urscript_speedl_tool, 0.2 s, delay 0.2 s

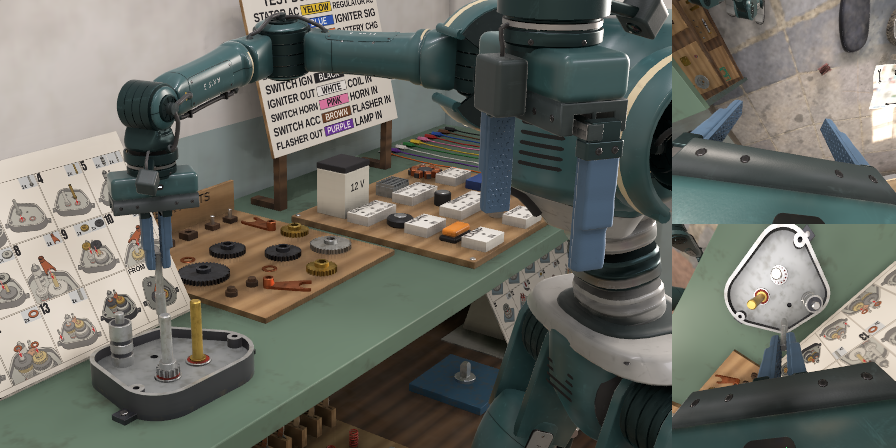R -238 478 1220, 0 100 0, -94 0 -34, 9. L 137 217 626, 0 100 0, 33 0 -95, 110. Base. Camera 635, 0 33 94, 100 0 0

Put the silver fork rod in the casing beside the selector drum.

speedl(in_tool([0.013, 0.012, 0.054, 0.00, 0.00, 0.00]), a=5) # right
rq_move(255) # right
speedl(in_tool([0.000, 0.000, 0.000, 0.00, 0.00, 0.00]), a=5) # left
rq_move(0) # left
set_base([0.000, 0.000, 0.00])
